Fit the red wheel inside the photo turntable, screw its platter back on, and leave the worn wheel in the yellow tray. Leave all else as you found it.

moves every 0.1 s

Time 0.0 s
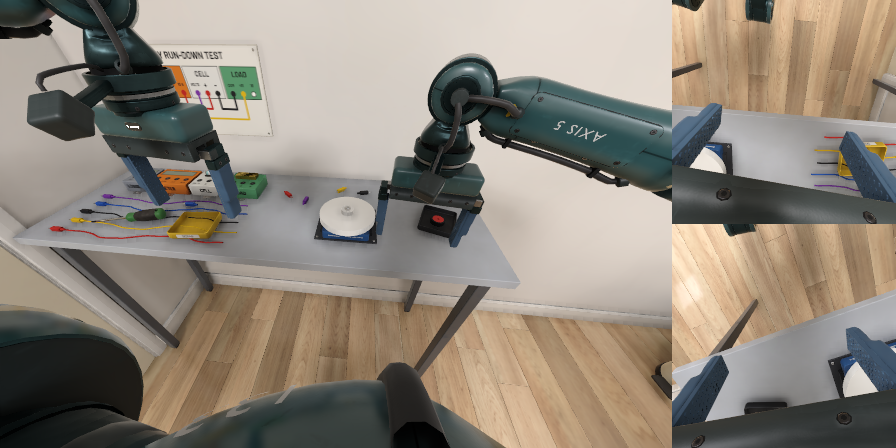C540 R535567319499600500403499525110e601528283 L454548313499600500403500525110e391494272

hold
B505500503
B517500511
B534499521
B548499529
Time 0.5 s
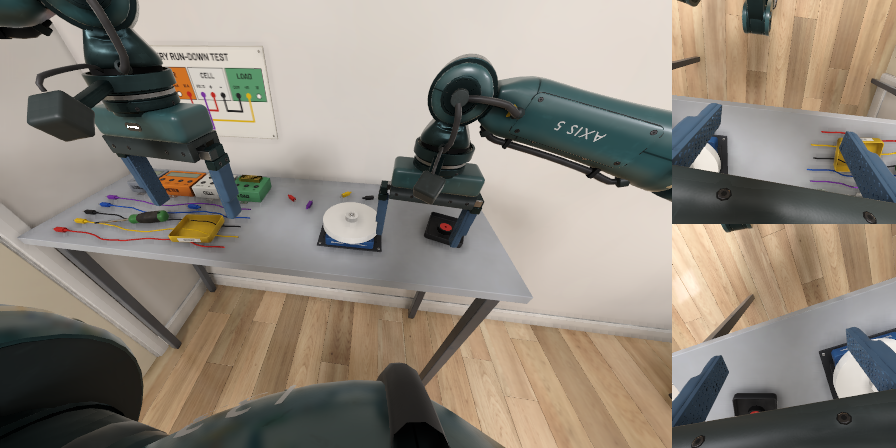C540 R535566319499600501403499525110e601528279 L454548313499600500403499525110e391494271

B555499533
B554500533
B545500528
B531500520
B515499509
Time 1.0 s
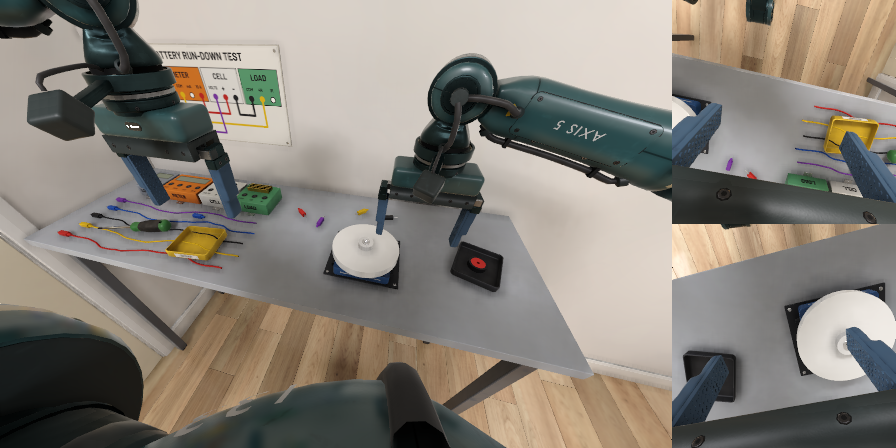C541 R535567319499600500403499525110e601528281 L454549313499600499403500525110e391494271

hold
hold
hold
hold
hold
hold
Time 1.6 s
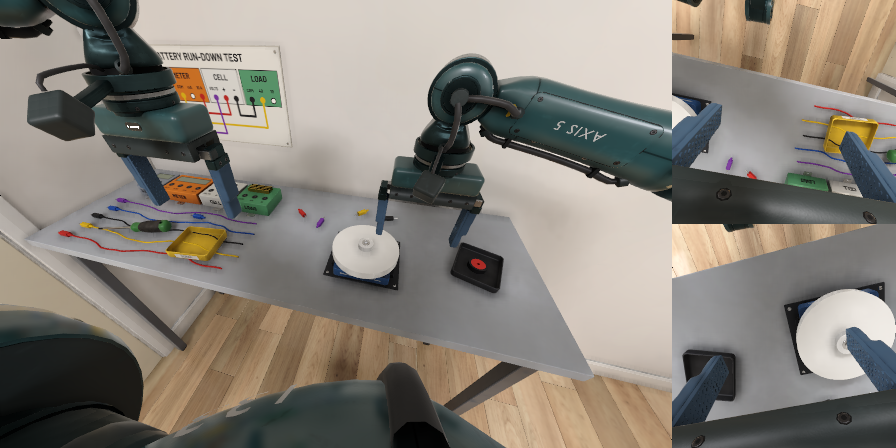C540 R535567319499600500403499525110e601528283 L454548313499600500403499525110e391494272

R502498499500504500500
R504496498500509500496
R508493497500515500500e506492494
R511491496500521500495e508482490
R514488494500528500500e511481487
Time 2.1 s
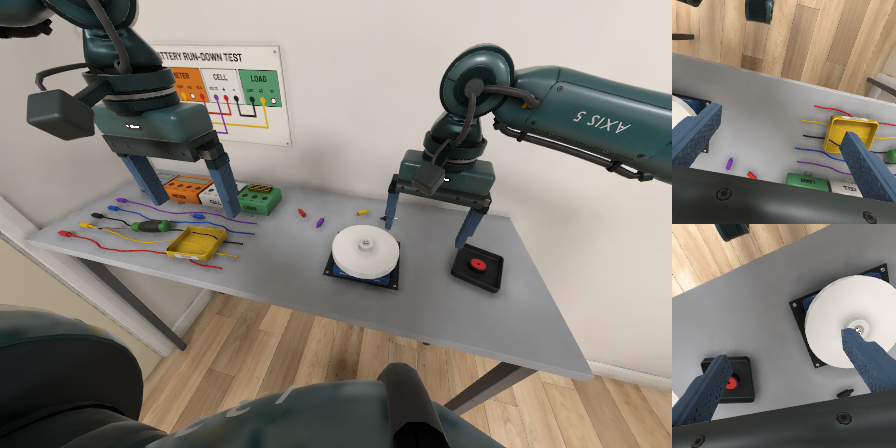C540 R538564318499600500410499544101e603524280 L454548313499600500403500525110e391494272

R517485493500535500495e512484486
R518483492500538500500
R519482492500540500494
R520482491500542499500
R520483491500542499495
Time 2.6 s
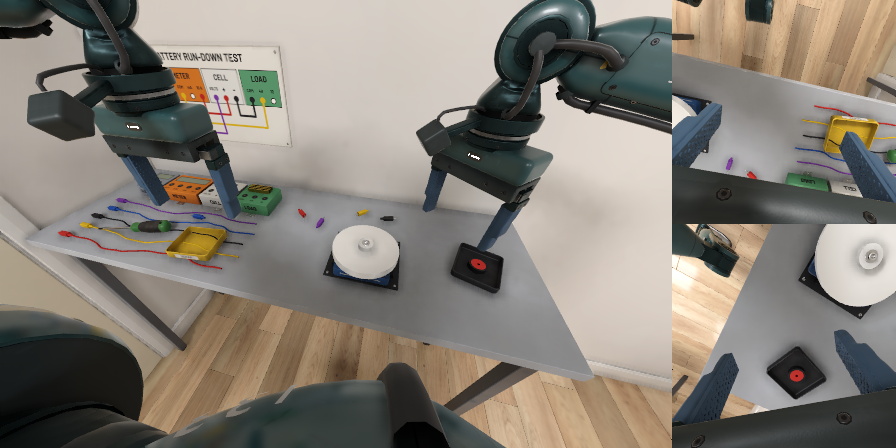C540 R548556314500600501458499591090e610517272 L454548313499600500403500525110e391494272

R520482491500541500500
R520482491500542500494e511486481
R520482491500542500500
R520482492500541500495
R520482492499542500500
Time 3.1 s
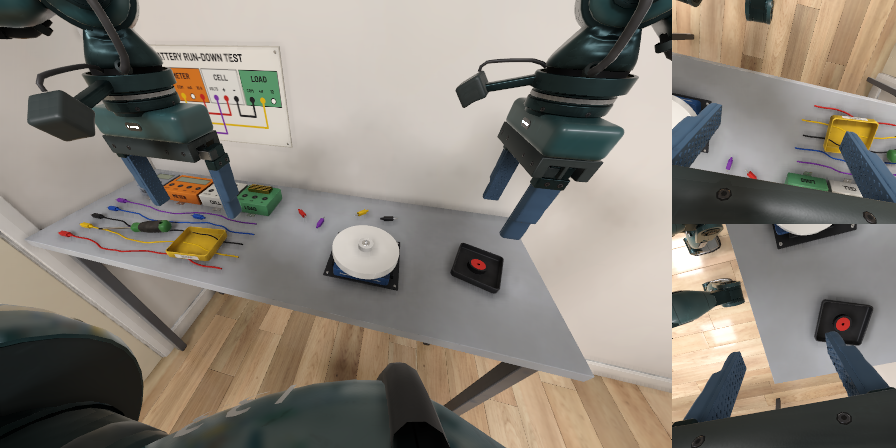C540 R558546309500600501531499595074e615511263 L454549313499600500403500525110e391494272

R520482492499542500495
R520482491500542499500e507488480
R520483491500541499495e506485478
R519483492500539500500e505486479
R518484493500537500497
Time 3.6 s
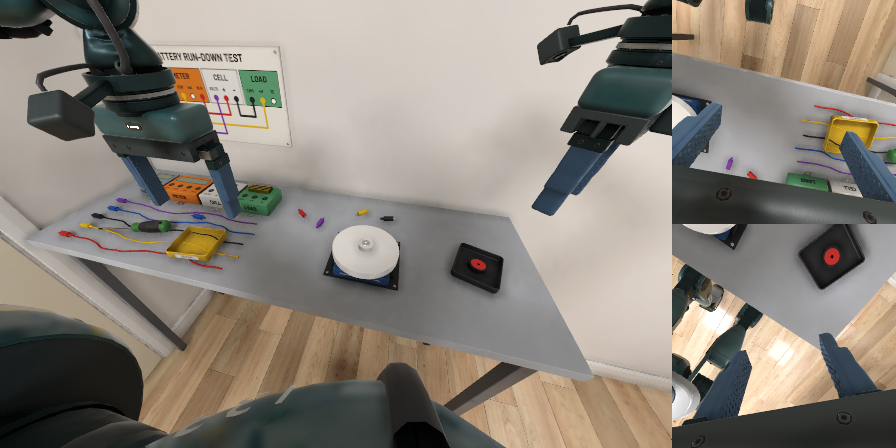C540 R569537305500600500587500549064e619505253 L454549313499600500403500525110e391494272

R515487494500531500500
R511490495500524500500
R507492496500517500500e500494491
R505495498500511499500e499493492
R503497499500506499500e499495495
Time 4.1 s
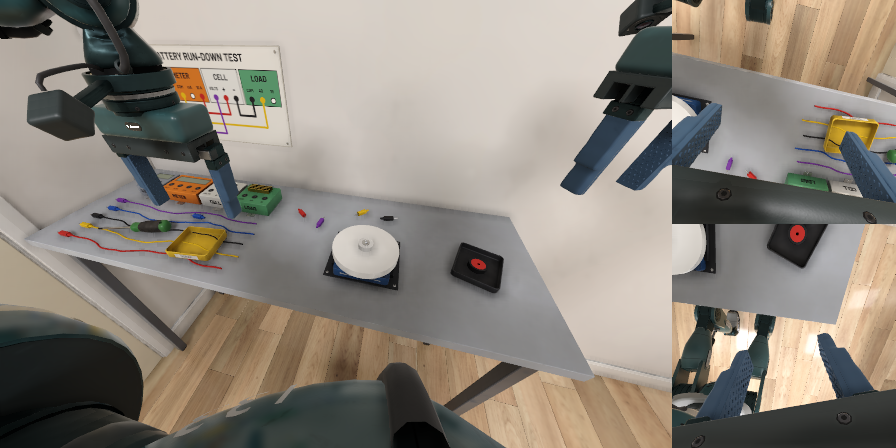C540 R574532302500600500599500511061e620502247 L454548313499600500403500525110e391494272

hold
hold
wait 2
L500499501500499499500
L501499502500497498500
L501498503501494497500
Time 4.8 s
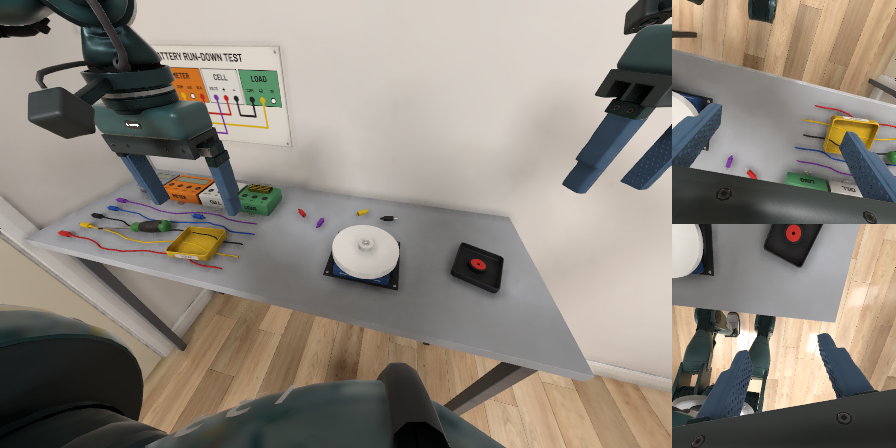C540 R574531302500600500600500509061e620501247 L454548314501600500402501522110e391494271

L501496504501492495500
L501494505501490493500
L502493506500487491500
L502492508500485490500e490512498
L502491509500483489500e489515499
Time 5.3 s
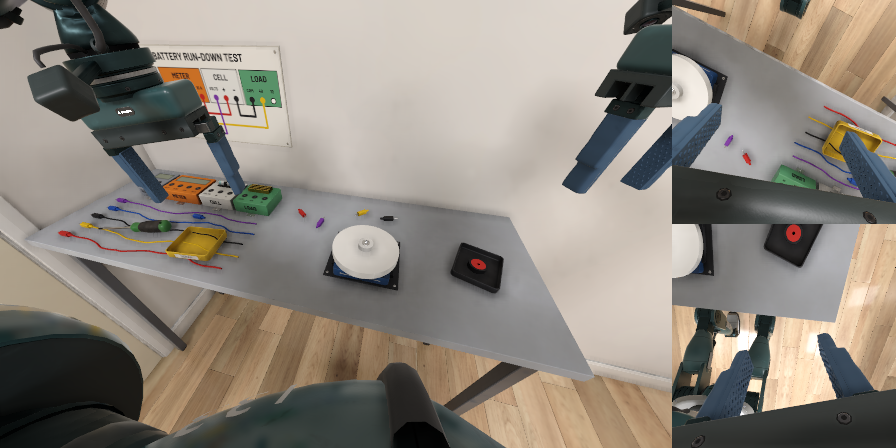C540 R574532302500600500600500509061e619501247 L455545317515599503401515500110e387498270

L501489511500481487500
L501488511498479485500
L501486513497477483500
L500484514496475482500e488521498
L499482515494474480500e487525499
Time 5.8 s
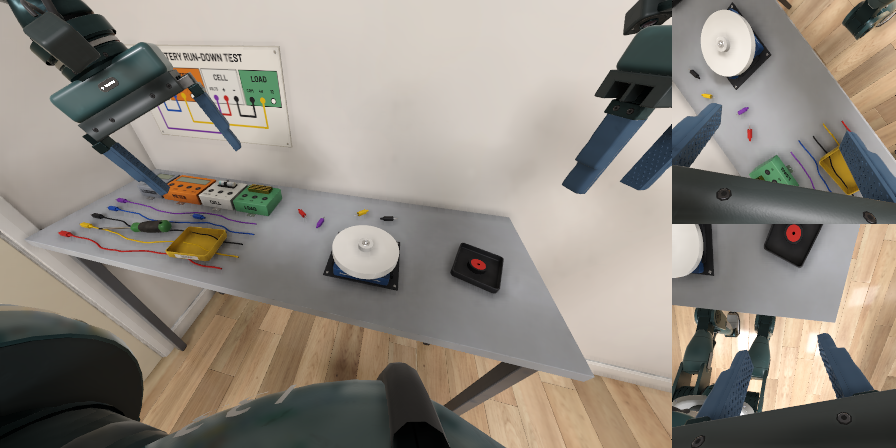C540 R574532302500600500600500509061e620502247 L455537324541591510418541461110e381507268

L498481516492474478500e488526499
L496479517490473476500e489528499
L494477519488473475500e490530500
R500500500 L492476520485473472500
L489474522483473470500
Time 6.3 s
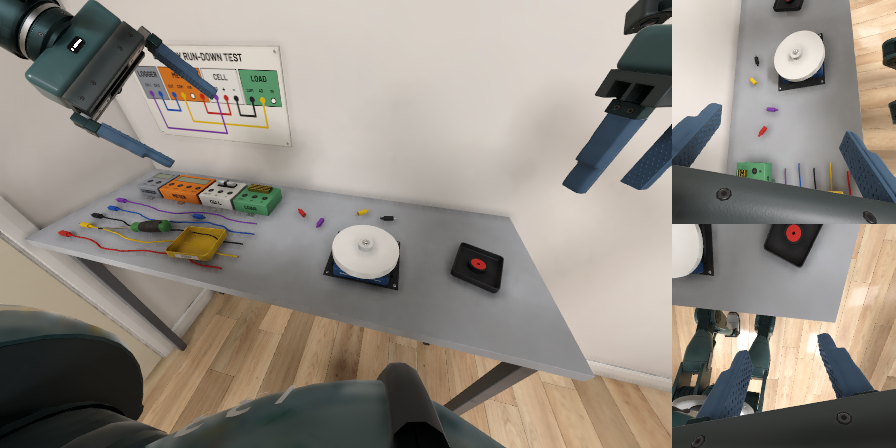C540 R574531302500600500600500509061e620501247 L453525333571568520470554421110e376522268

L484471525480473467500
L478469528477475464500
L469468532474477459500
L457469536472478455500
L443471541469480451500e507550515
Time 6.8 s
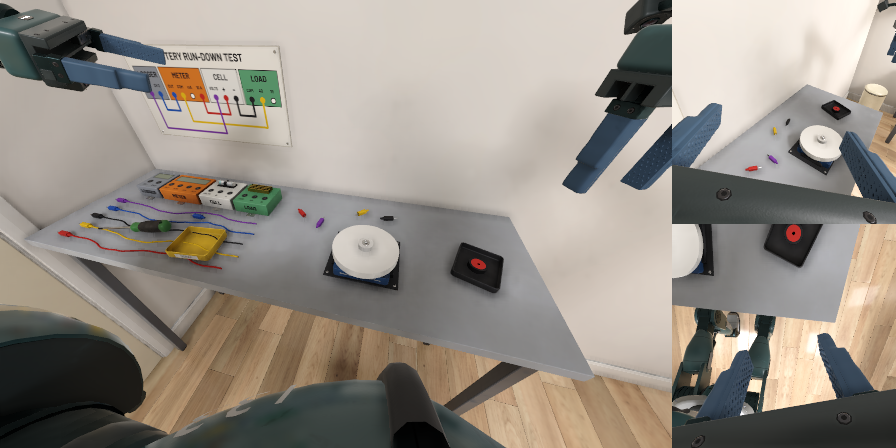C540 R574531302500600500600500509061e620501247 L436508350591520535534508406110e374543272

L432479543470484450500e511546517
L425489541472489450500e514542517
L421500536473493451500e516538516
L418507528475497450500e518535517
L420509515480504451500e520530518
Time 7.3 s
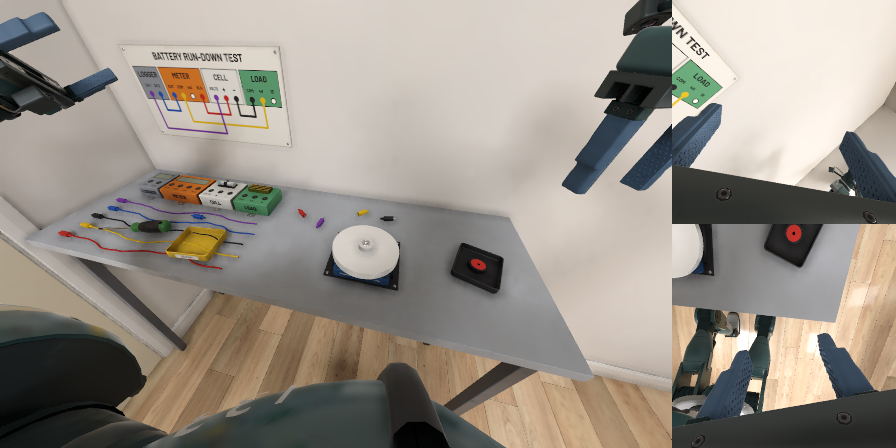C540 R574532302500600500600500509061e620502247 L396506368577463552519435426110e382564281

L423508499486511452500e523525524
L432503481494520456500e525516528
L443501467502527460500e525507531
L457503459510533466500e525498531
L472508460516536471500e526492533
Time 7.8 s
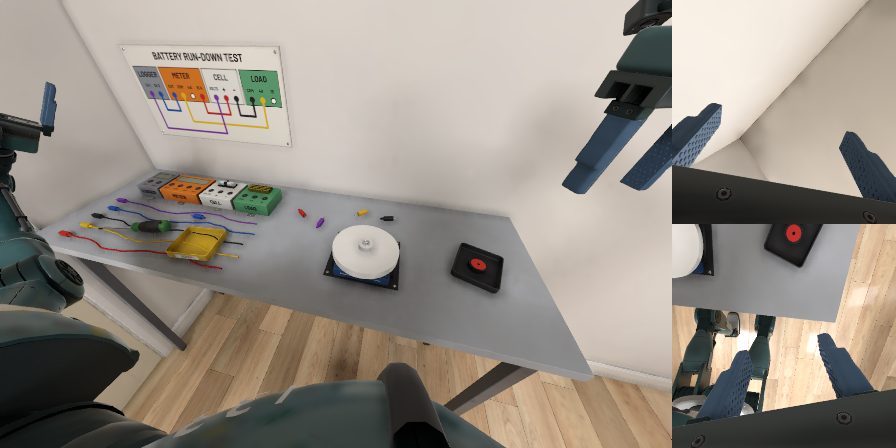C540 R574532302500600500600500509061e620502247 L365508355551417524441446440110e394570295

L487512467520539474500e529489535
L500514479523542476500e535486537
L511512491526545477500e540482539
L516507501530548477500e545476537
L514502503535548477500e548471535
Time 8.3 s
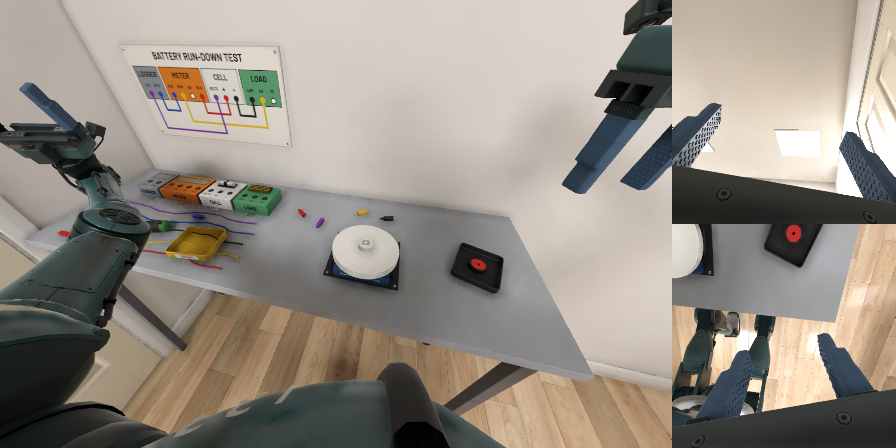C540 R574532302501600500600499509061e620502247 L366514349502409459400499497110e413563313

L502502498542544476500e546464528
L486509489545535476500
L474521482545525477500
L470532479542516479500
L472541480540509480500
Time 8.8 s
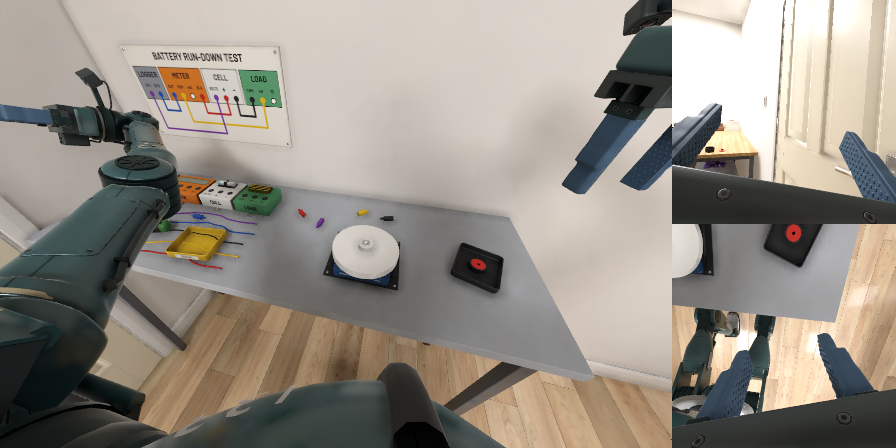C540 R574532302500600500600500509061e620501247 L357524342445470422417514554110e430546323

L477545484539505481500e503479502
L483548490538502481500
L491548496537500482500
L498546502535498483500
L504543508534497485500e501483500
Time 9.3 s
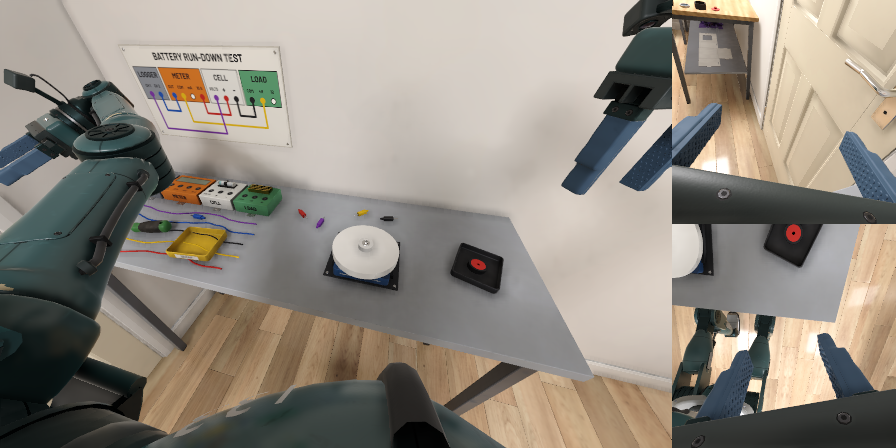C540 R574532302500600500600500509061e620502247 L351549339446541427420500559110e431535323

L508538513532496486500e501486499
L512534518531494486500e499486498
L514529521530493486500e498485497
L516524522527493486500e498485497
L517519523524493487500e499487497
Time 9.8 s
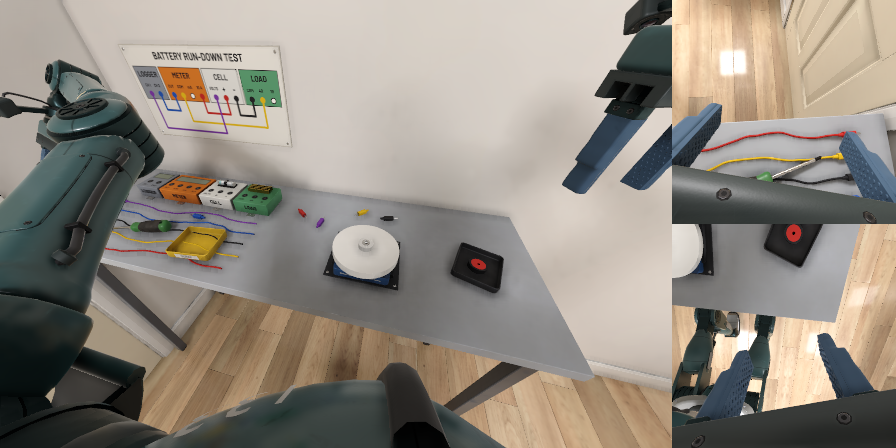C540 R574532302500600500600500509061e620501247 L358565349468584456412491547110e431527322

L518513524523492488500e500488497
L517509523521492489500
L517507522518493490500
L515503521516494491500
L514502518514494491500
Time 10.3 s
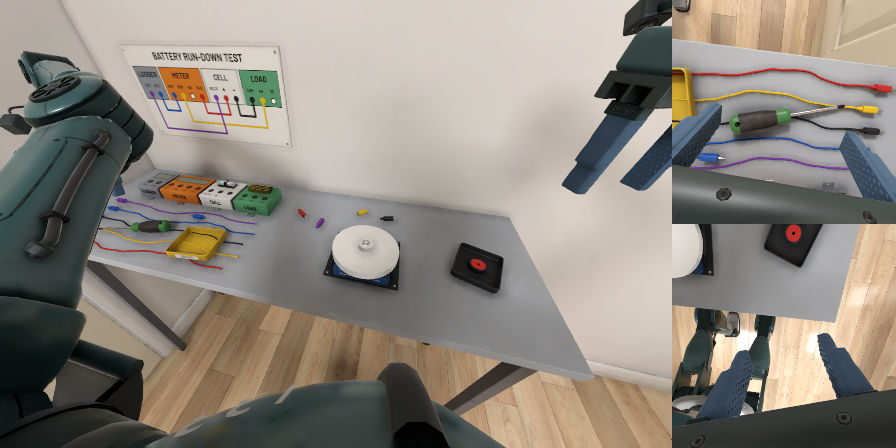C540 R574532302500600500600500509061e620502247 L366569361488598484406494532110e430522321

L511500516512495492500
L509499513510496494500e501496499
L508499510508497495500e501499501
L506499508505497496500
L503499505503498498500
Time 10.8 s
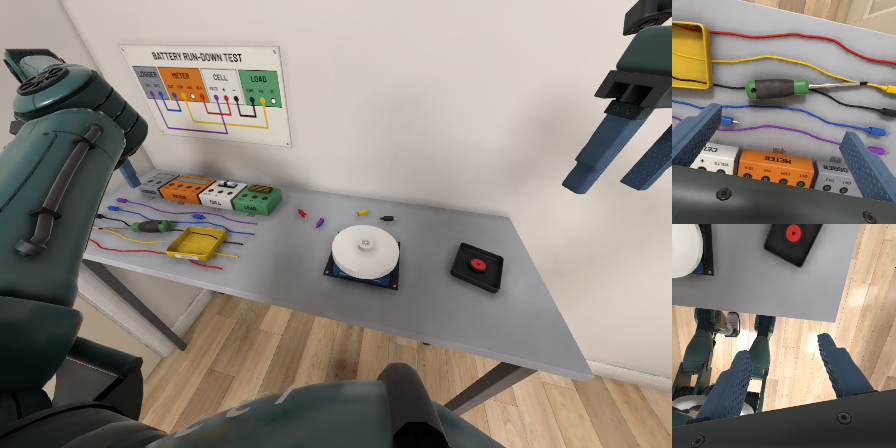C540 R574532302500600500600500509061e620501247 L370568366499600498403499525110e430519320

L501500502502499499500
L501500501
hold
L500500500
hold
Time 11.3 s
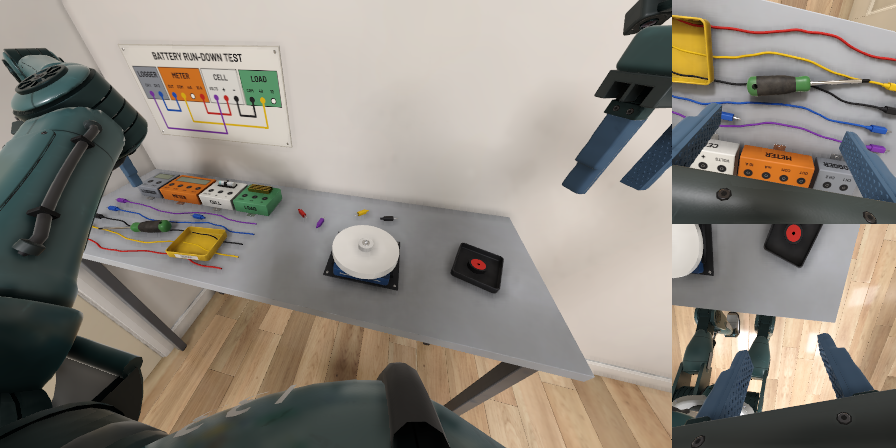C540 R574532302500600500600500509061e620501247 L370568367499600500403499525110e430519320

L500500500500502500500
L500501500500506500500
L500503500500511500493
L500505500500517500500
L500507500500523500488
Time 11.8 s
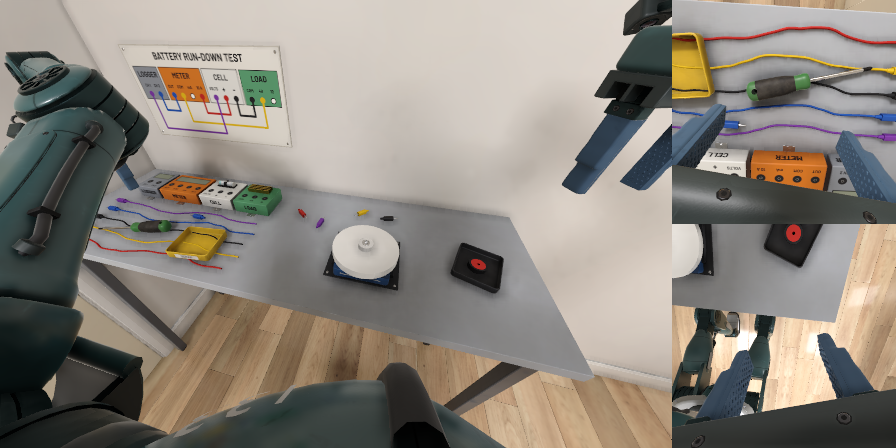C540 R574532302500600500600500509061e620502247 L370570367499600500410499543099e430519320

L500509500500529499500
L500511499500534499491
L499511499500536499500
L500511500500537500491
L500510500501538500500
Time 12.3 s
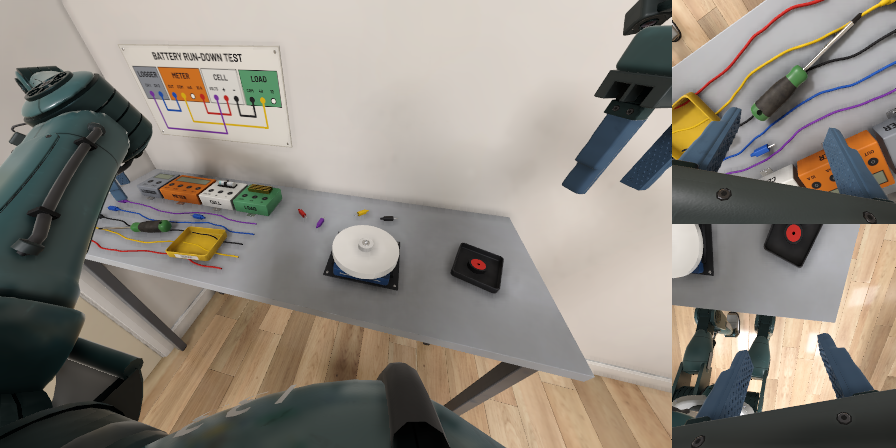C540 R574532302500600500600500509061e620502247 L370575367499600500451500587077e431521320

L501511500501537499492
L500511500500534499500
L499518500500528500497
L500527500500520500500
L500531500500512500500
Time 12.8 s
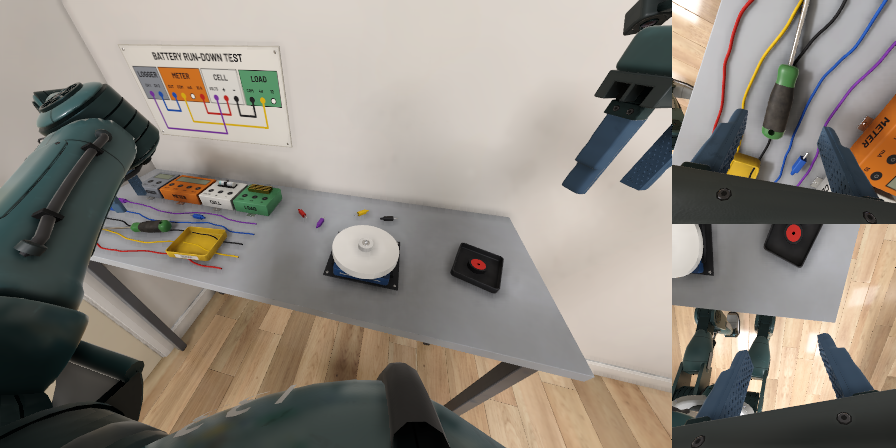C540 R574532302500600500600500509061e620502247 L370585366500600500499500600066e431523321

L500526500500505500500
L500517500
hold
hold
hold
hold
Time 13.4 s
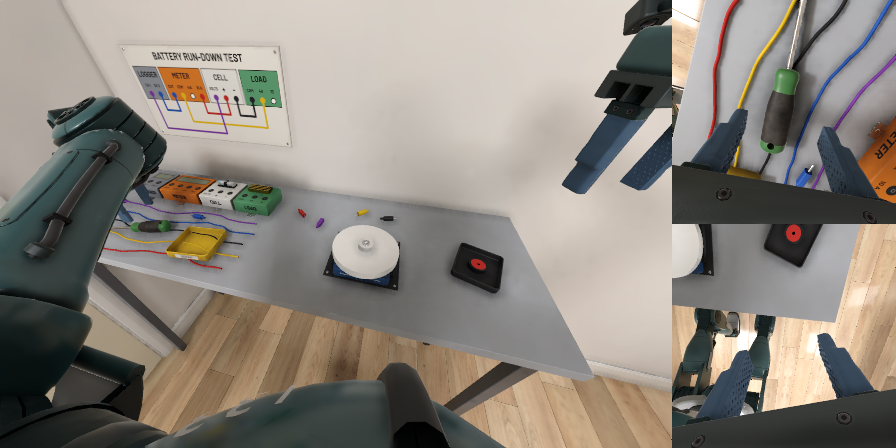C540 R574532302500600500600500509061e620502247 L370591366500600500501500600066e432527322

L496508498500499500491
L493517498500499500484
L493525498500499500500
L496528499500499500492
L499526499
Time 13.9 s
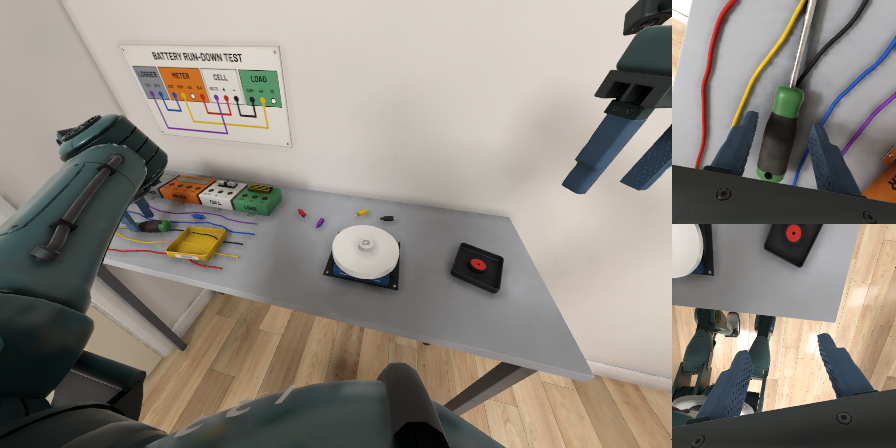C540 R574532302500600500600500509061e620501247 L368601366500600500499500600048e429532322

L499521500
L500512500
hold
hold
L501499500500500500460
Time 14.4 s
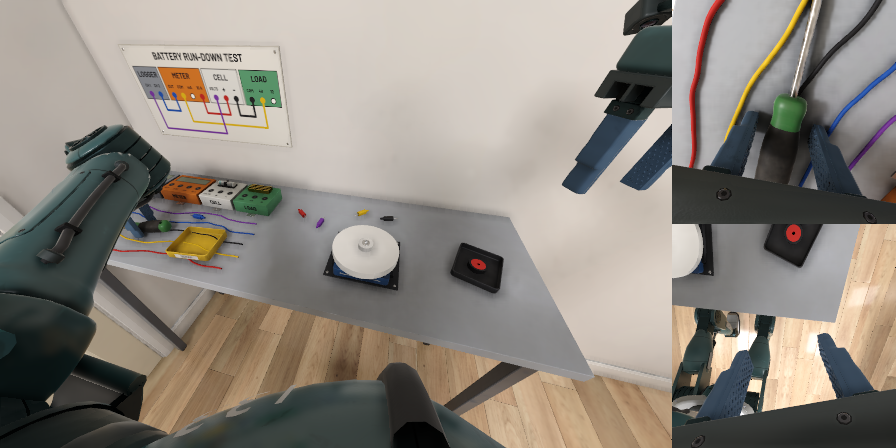C540 R574532302500600500600500509061e620502247 L368605366500600500499500600046e429535323

L500500500500500500460
L500500500500500500460
L500500500500500500467
hold
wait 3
L500493500
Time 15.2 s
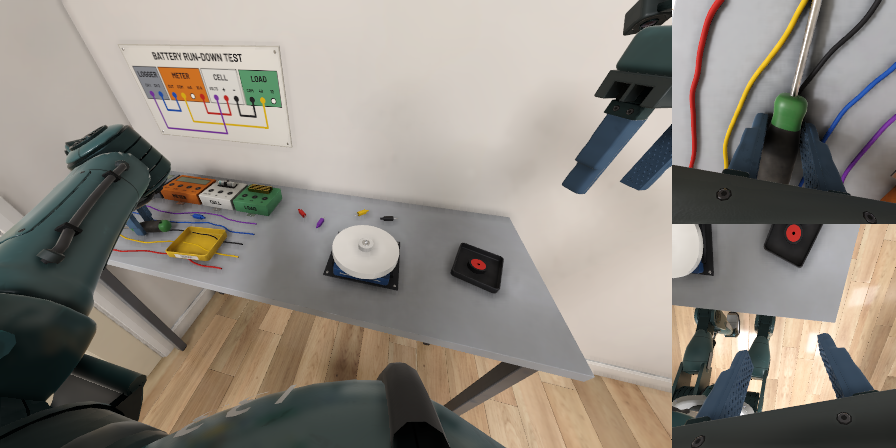C540 R574532302500600500600500509061e620501247 L368605365500600500499500600031e429535323

L500484500
L499472500e500480497
L499463500e499478497
L500455500
L500451500
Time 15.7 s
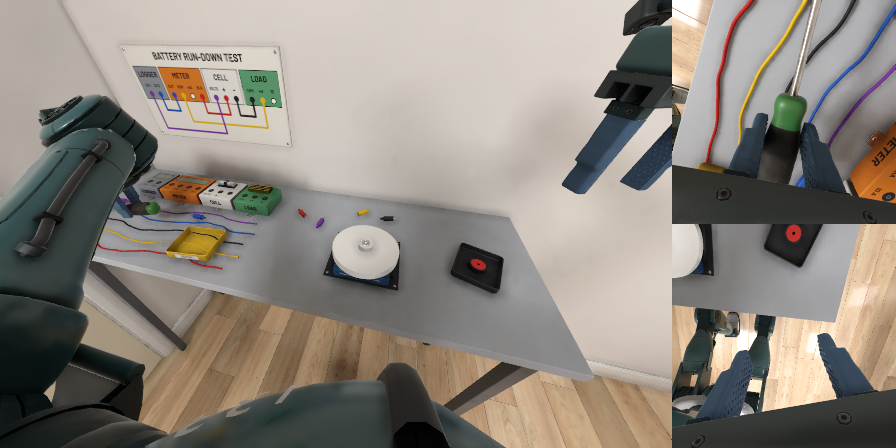C540 R574532302500600500600500509061e620501247 L368588366500600500499500600031e429526321

L500454500
L499460499
L499471499
L500480500
L500490501
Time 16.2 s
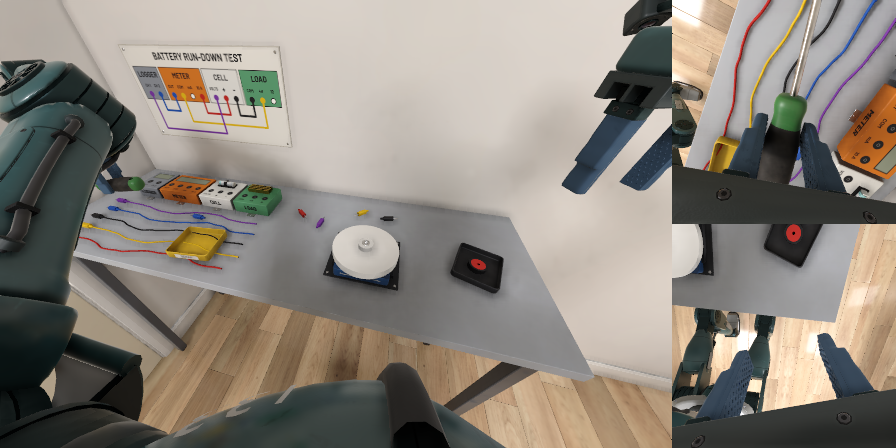C540 R574532302500600500600500509061e620502247 L368572366500600500499500600031e428518319

hold
L500500500
hold
hold
L499499500
L498498499500499501500
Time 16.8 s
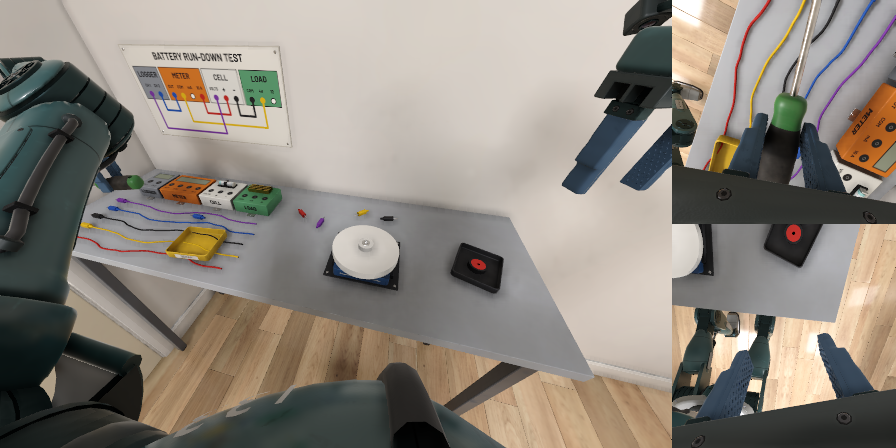C540 R574532302500600500600500509061e620502247 L368571366500600500499500600031e427518319

L495495498500498502500
L492493497500497503500
L489490496500496503500e498502499
L487488495501496503500e497503500
L486485494501495504500e497502500
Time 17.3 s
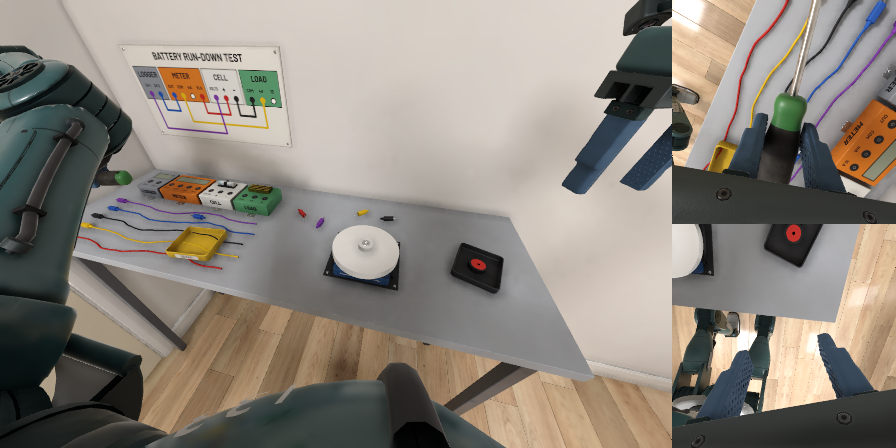C540 R574532302500600500600500509061e620502247 L363567364495600501493499600031e426518319

L484482493500494505500e496502498
L483478493500494506500e494501498
L482476493500494507500e493500498
L483472493500494508500e493500498
L483469493500494509500e492499497
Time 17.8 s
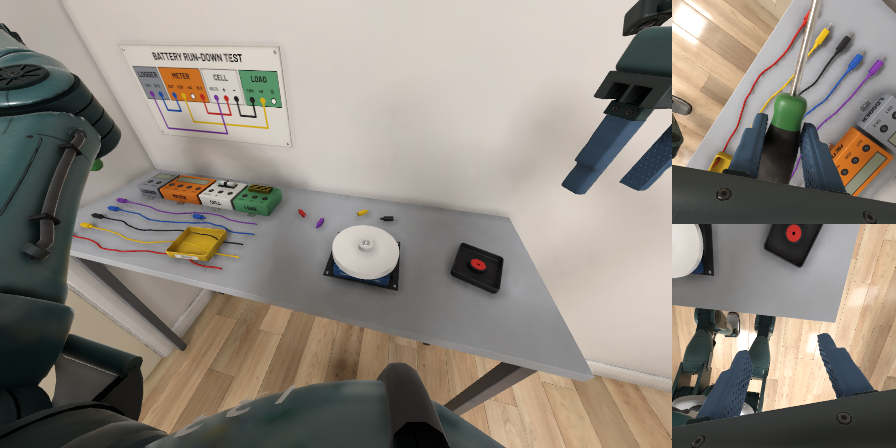C540 R574532302500600500600500509061e620501247 L354554360483599499482498598031e423519318

L484467493499494510500e491497496
L486464494499495510500e491495494
L488462495499496511500e491494494
L491461496499497511500e493492494
L494459497499498512500e494490494
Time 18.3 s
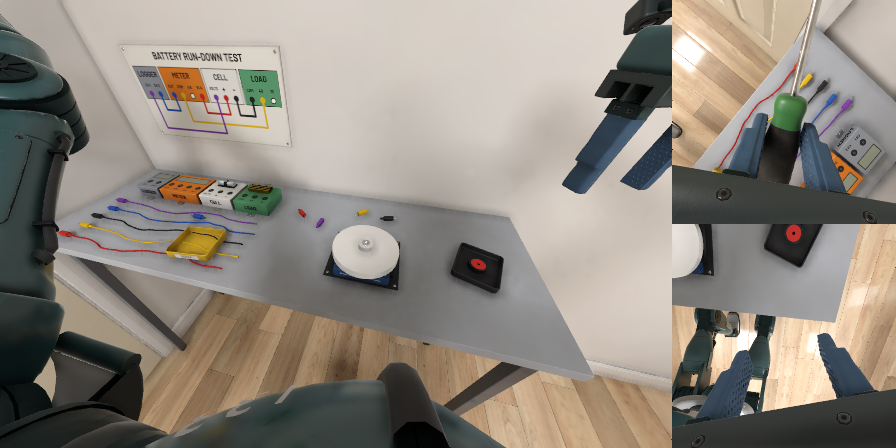C540 R574532302500600500600500509061e620502247 L348535357465594495475495597031e419516315

L497457499499499512500e496487492
L501457501498500513500e498486492
L504456502498502514500e502486495
L508457504499503514500e507488497
L512456506499505515500e512489501
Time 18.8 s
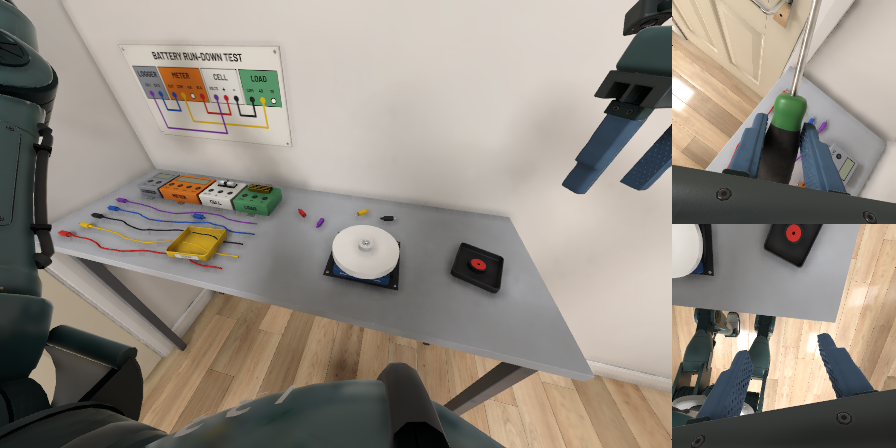C540 R574532302500600500600500509061e620501247 L350512358444582495479492598031e419509312

L516456509499506515500e516493503
L521457512499507516500e518498507
L526459514499508516500e519505509
L531463517500510516500e519510511
L535466519501511516500e518513511
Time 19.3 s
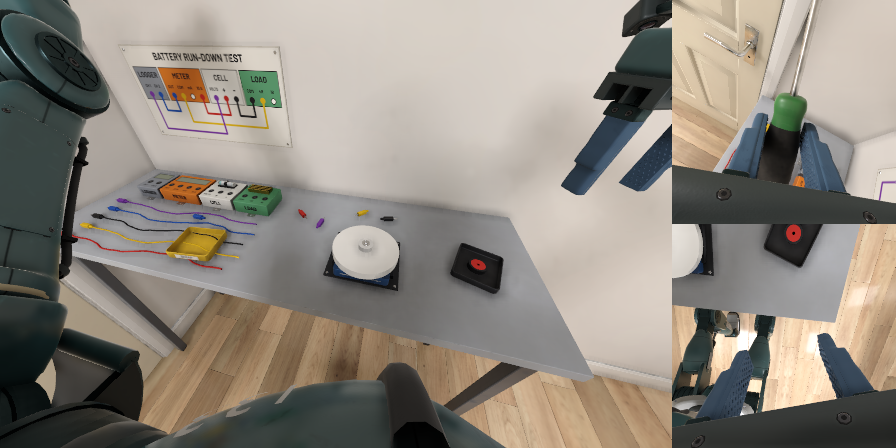C540 R574532302500600500600500509061e620501247 L363491366422563504497490599031e428509315

L539471521501511516500e515516510
L541476522502511515500e511516510
L543482523502511514500e508517508
L543488523503511512500e506516507
L542494523503510511500e504516506
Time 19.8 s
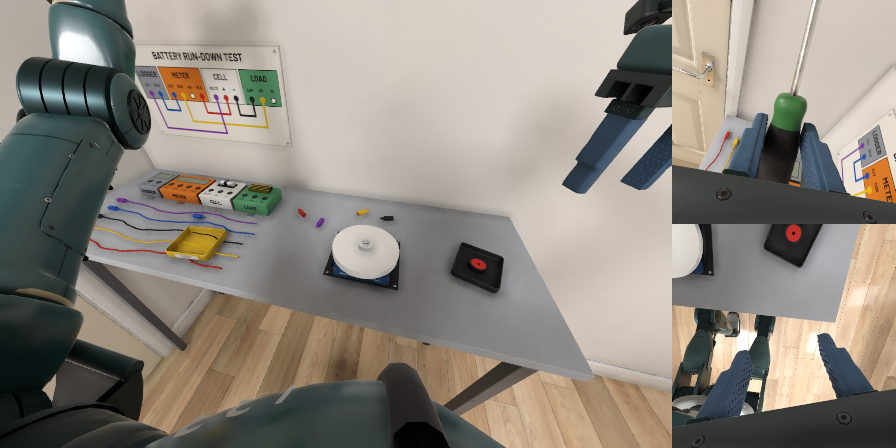C540 R574532302500600500600500509061e620502247 L385480378412541523520489597031e433517320

L541499523503509510500e502516504
L538504521503508509500e501514504
L534507518503507508500e500513504
L531509516503506507500e498511503
L527510514502505506500e498509502
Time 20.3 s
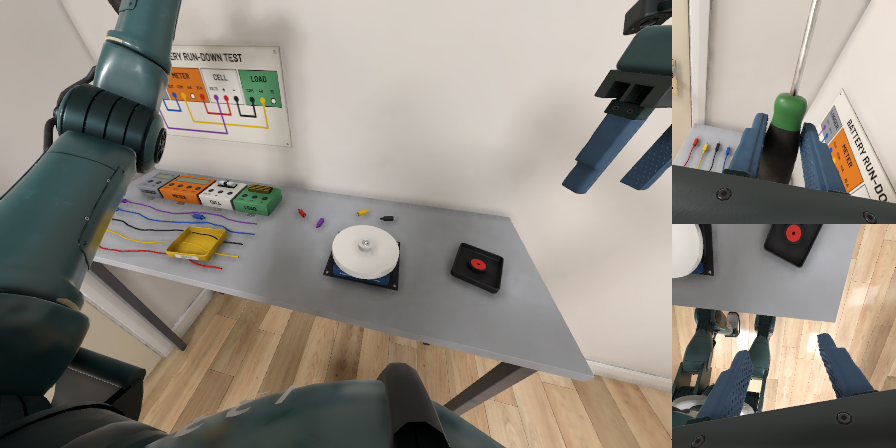C540 R574532302500600500600500509061e620501247 L404483388410526536534488593031e434524322

L522510512502504504500e501508502
L519509510502503503500e501506501
L515508508501503503500e500505501
L510506505e498504499
L506504503501501501500
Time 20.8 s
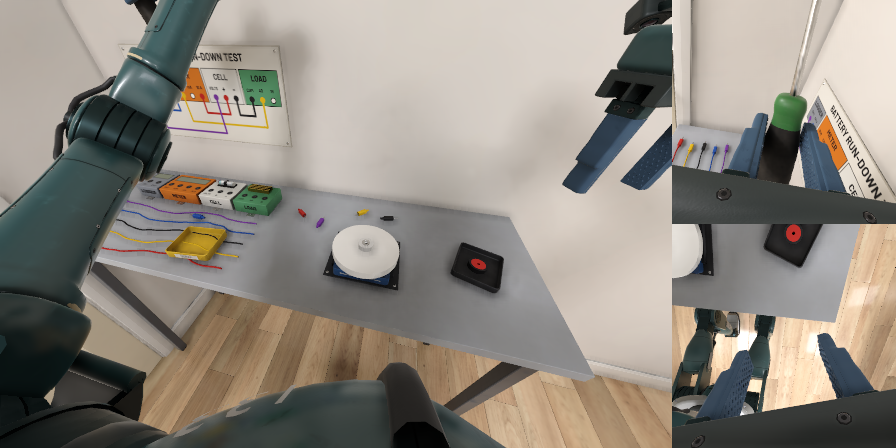C540 R574532302500600500600500509061e620502247 L413488392411520541539489591031e434527323

hold
L501501501
hold
hold
hold
L502495501500502504500
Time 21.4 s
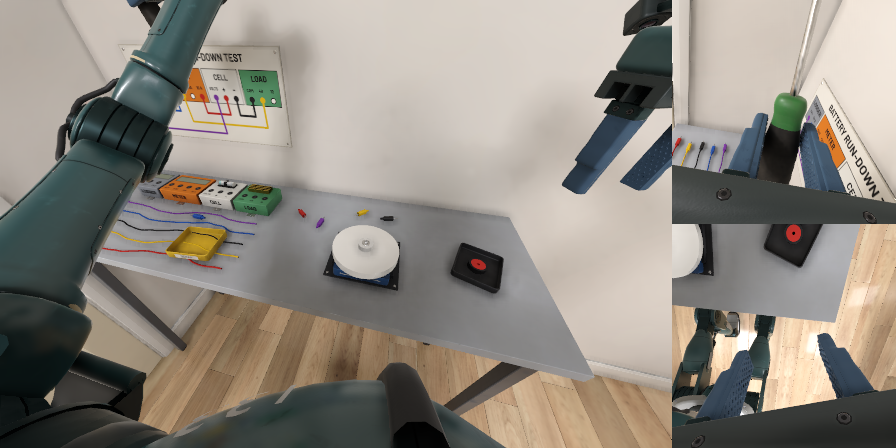C540 R574532302500600500600500509061e620502247 L413488393411520541540488591031e434528323

L503491504499504509500e500508501
L505485507499506515500e501513502
L508479510499509520500e500517502
L513473511499511525500e499522501
L516470511499512530500e494520501
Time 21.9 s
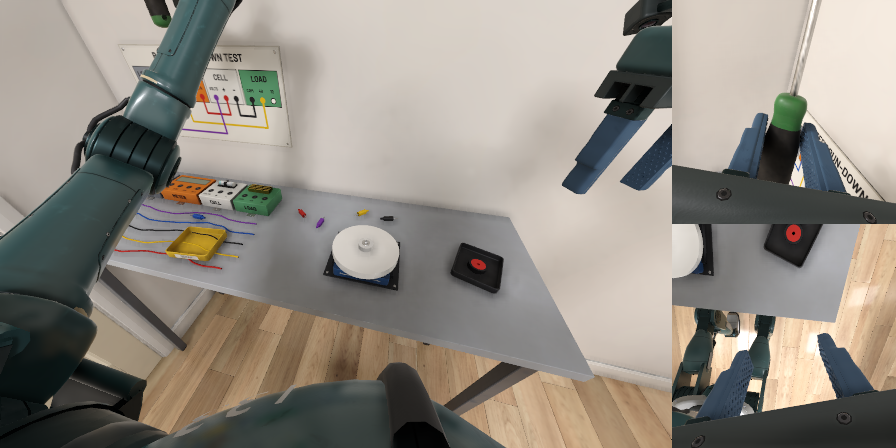C540 R574532302500600500600500509061e620502247 L417479396415495552552503585031e434534324

L522471509499511532500
L527474506498510533500
L532476503498510533500
L536480501499509533500
L540485498500508534500e477506493
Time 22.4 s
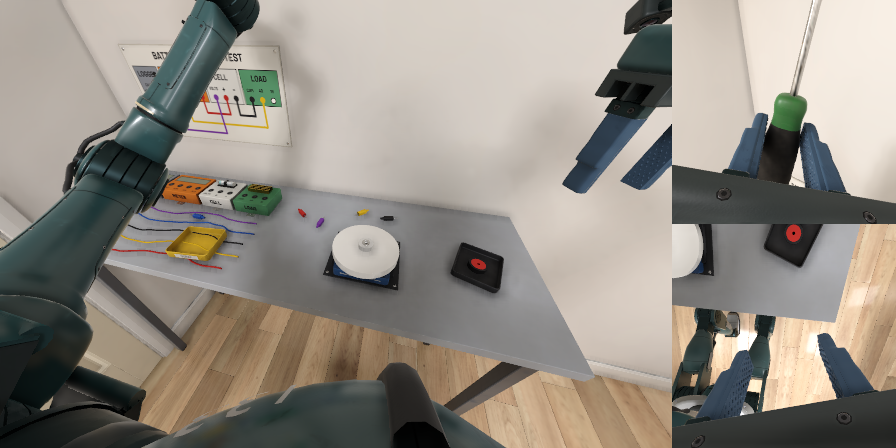C540 R574531302500600500600500509061e620501247 L432466399442453567555538574031e426541322

L544490495500506533500e477502492
L547494493500506534500
L549497491501505534500
L550504488502505534500
L552510484503505534500e481501491
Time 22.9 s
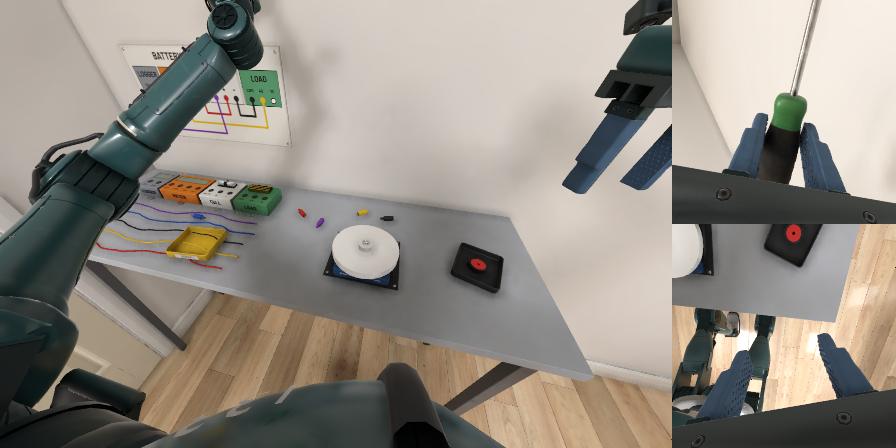C540 R574532302500600500600500509061e620501247 L457465395486430570530564571031e415543318

L554516481503505534500e479499489
L553519480504505534500e482498490
L552525477505505533500e483500490
L551531474506505533500e484501490
L548535471507505532500e486499491
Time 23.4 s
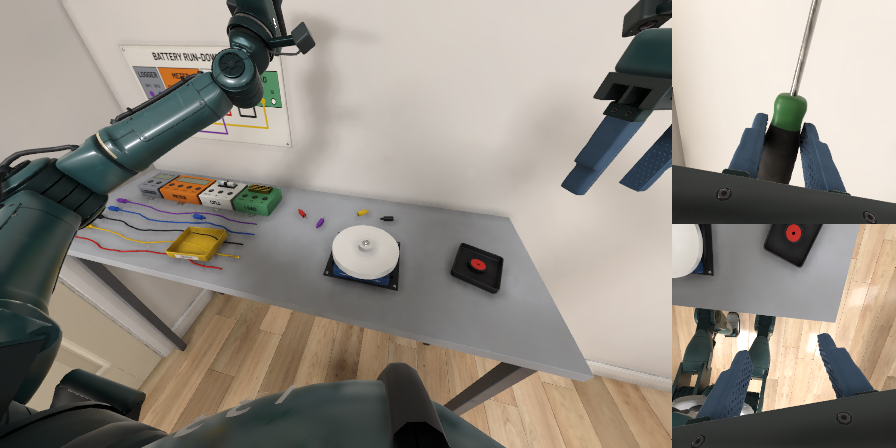C540 R574532302500600500600500509061e620502247 L484478383535431563495566575031e406543313

L546538469508506531500e487499491
L542541467509507530500
L538543465509507529500
L533546464509508527500
L529546463510508526500
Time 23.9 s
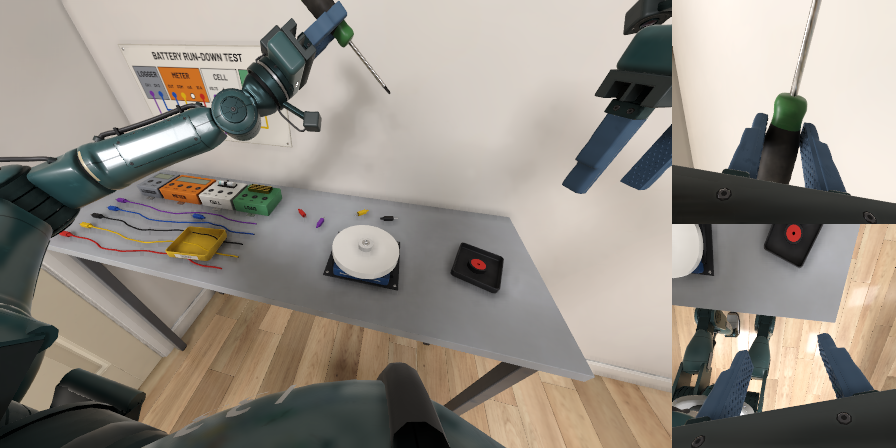C540 R574532302500600500600500509061e620501247 L505500366574452547475545586031e400543308

L526547464510508524500
L523545466509509522500
L517536476506507516500e506539500
L509525487504504510500e510546499
L505519491503503507500e510538498
